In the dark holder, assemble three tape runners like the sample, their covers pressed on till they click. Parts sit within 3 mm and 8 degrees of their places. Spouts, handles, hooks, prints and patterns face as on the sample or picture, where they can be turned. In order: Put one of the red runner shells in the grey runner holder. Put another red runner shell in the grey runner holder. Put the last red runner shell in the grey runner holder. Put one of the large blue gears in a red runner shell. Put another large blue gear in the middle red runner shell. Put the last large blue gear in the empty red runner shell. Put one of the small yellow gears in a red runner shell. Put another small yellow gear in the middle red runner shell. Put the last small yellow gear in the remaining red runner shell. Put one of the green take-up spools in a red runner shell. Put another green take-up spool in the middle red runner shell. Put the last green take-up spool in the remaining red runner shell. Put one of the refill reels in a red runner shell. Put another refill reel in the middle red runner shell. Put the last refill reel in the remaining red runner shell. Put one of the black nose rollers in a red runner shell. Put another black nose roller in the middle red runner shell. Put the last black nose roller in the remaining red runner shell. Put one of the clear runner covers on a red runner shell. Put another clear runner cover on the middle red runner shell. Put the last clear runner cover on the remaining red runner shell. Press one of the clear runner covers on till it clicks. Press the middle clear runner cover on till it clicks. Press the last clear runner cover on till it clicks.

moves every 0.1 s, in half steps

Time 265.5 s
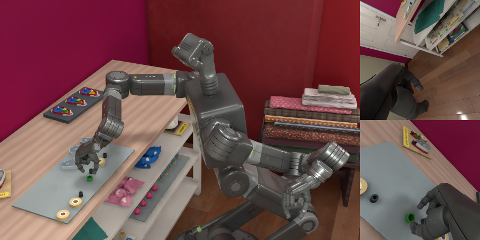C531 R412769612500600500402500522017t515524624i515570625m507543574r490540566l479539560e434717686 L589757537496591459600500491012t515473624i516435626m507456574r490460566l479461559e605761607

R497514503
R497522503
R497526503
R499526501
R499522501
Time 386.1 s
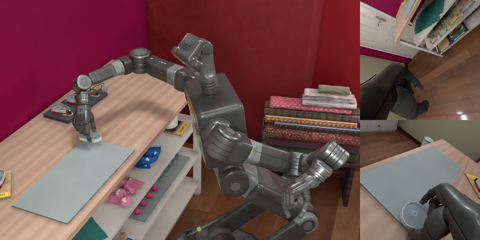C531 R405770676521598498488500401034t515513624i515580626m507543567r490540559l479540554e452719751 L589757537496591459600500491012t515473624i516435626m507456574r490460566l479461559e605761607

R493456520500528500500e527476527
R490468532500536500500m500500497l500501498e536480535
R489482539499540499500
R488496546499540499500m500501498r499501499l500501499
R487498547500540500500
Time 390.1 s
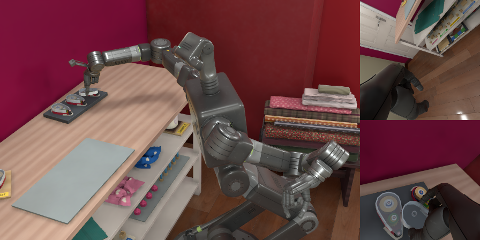C531 R383763767479598495480500598034t514513624i516580626m507545563r490543556l478542551e474715769 L589757537496591459600500491012t515473624i516435626m507456574r490460566l479461559e605761606

R485498543501540499500
R487498542500540500500
R487498542501540501500
R488500543503542500500e463492469
R487504542501540499500e457496464
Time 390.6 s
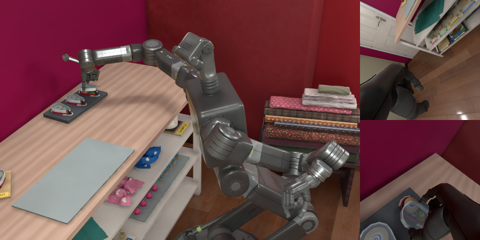C531 R380763779479598503516500599034t514513624i516580626m507545563r490543556l478542551e464713762 L589757537496591459600500491012t515473624i516435626m507456574r490460566l479461559e605761607

R486506536500540500500e457500461
R489506528500536500500e460502461
R494506516500528500500
R499502507501516499500t502511499i500490499
R499500501503508500500
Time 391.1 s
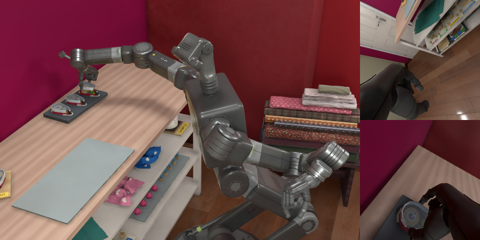C531 R379765786481598508542500591034t515513624i516580626m507545563r490543556l478542551e456714754 L589757537496591459600500491012t515473624i516435626m507456574r490460566l479461559e605762606

hold
hold
hold
R499506499499498499500
R500512500498498496500
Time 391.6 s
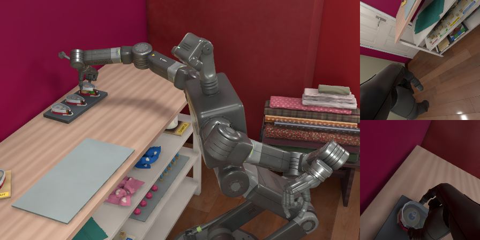C531 R378766786482598509542500591034t516513624i515580626m507545563r490543556l478542551e455714753 L589757537496591459600500491012t515473624i516435626m507456574r490460566l479461559e605761606

R500516500497498495500
R500516497498498496500
R500514497
R500510497
R499506499
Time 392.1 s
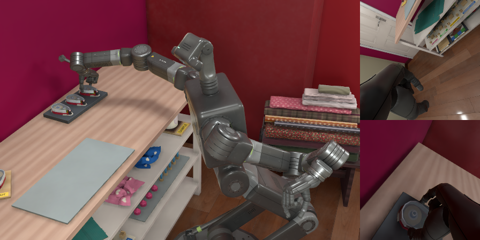C531 R379770786484598507541500591034t516513624i515580626m507545563r490543556l478542551e454716753 L589757537496591459600500491012t515473624i516435626m507456574r490460566l479461559e605761606

R499506499
hold
hold
R500500497
hold
Rt499511499
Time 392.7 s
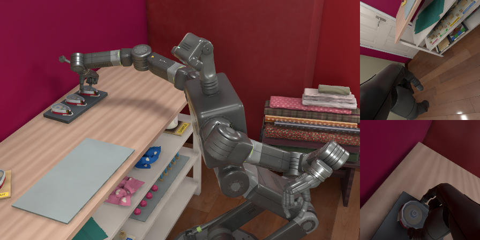C531 R379770786484598508541500591034t516513624i515580626m507545563r490543556l478542551e455716753 L589757537496591459600500491012t515473624i516435626m507456574r490460566l479461559e605761606

Rt499505500i500495500
Rt501500500i500500501
Rt500499500i500501500
Rt500498500i500501500
Rt500498500i500502499
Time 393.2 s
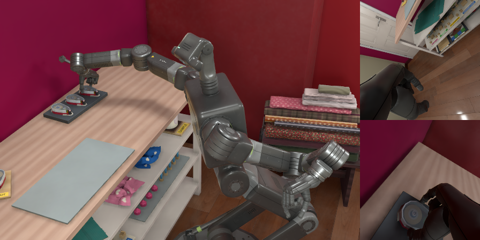C531 R379770786484598507541500591037t516511624i515582626m507545563r490543556l478542551e455716753 L589757537496591459600500491012t515473624i516435626m507456574r490460566l479461559e605761606

Rt500497500i500503500
Rm500500501
Rm500499505r500499502l500498504
R497494497m500498507r500498506l500499503
R497484497t499500500m500499507r500499504l501497504
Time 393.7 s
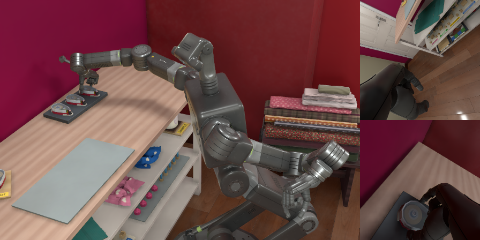C531 R379770786484598507541500591041t516508624i515585626m507544568r490542559l478540554e455716753 L589757537496591459600500491012t515473624i516435626m507456574r490460566l479461559e605761606

R497472497499498499500m500500506r500497504l501499504
R500464497r500498504l501499504
R500464497500494497500l500501503
R503470497498484493500m500500501r500500502l500500502
R505482497497474489500r500501502
